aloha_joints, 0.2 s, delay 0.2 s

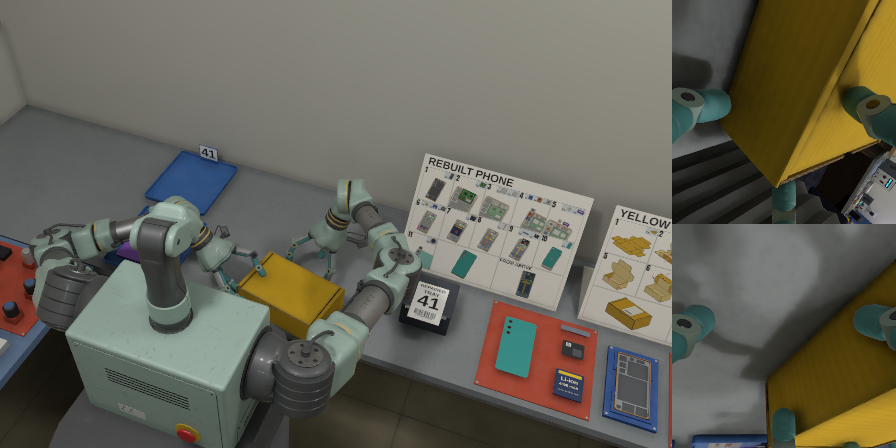R joints 76 15 -85 59 -110 97 22, 567 -41 846, -21 31 -93, -95 15 26, 97, tips 0 -56 147, 49 28 146, -49 28 147. L joints 45 44 -56 112 -115 77 -16, 430 78 857, -1 -69 -73, 69 -53 49, 79, tips 0 49 147, 40 -23 146, -40 -23 146. Torso joints 361. Base. Camera -528 -425 2151, 68 20 -71, 34 -94 6
[0.777, 0.765, -0.972, 1.947, -2.007, 1.340, -0.284, 0.55, 0.000, 0.049, 0.147, 0.040, -0.023, 0.146, -0.040, -0.023, 0.146, 1.330, 0.265, -1.481, 1.025, -1.919, 1.694, 0.383, 0.68, 0.000, -0.056, 0.147, 0.049, 0.028, 0.146, -0.049, 0.028, 0.147, 0.361, 0.000, 0.000, 0.000]

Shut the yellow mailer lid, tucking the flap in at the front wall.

[0.821, 0.774, -0.961, 1.979, -1.994, 1.380, -0.251, 0.35, 0.000, 0.035, 0.144, 0.023, -0.013, 0.143, -0.024, -0.013, 0.143, 1.377, 0.357, -1.440, 1.108, -1.872, 1.745, 0.427, 0.59, 0.000, -0.050, 0.146, 0.040, 0.023, 0.146, -0.041, 0.023, 0.146, 0.361, 0.000, 0.000, 0.000]
